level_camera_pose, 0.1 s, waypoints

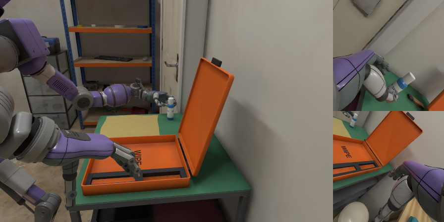R -114 286 302, 17 98 2, 78 -15 60, 96, tips 15 -12 123, 21 106 124, 4 106 125, -13 107 122. L 11 386 958, 37 17 -91, -93 0 -38, 55, tips 15 -12 124, 24 -83 126, 6 -82 125, -10 -40 66. Base. Camera 448, 1 40 91, 100 -2 0
R471571325517598502578485560096t500500500i500500500m500500500r500500500 L503597490537517409407500462055t500500500i500500500m500500500r500500500 B500500500

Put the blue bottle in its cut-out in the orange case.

R471571325517599502579485560096 L506598483537517409407501462042t500494500i500508500m501508500r500500499
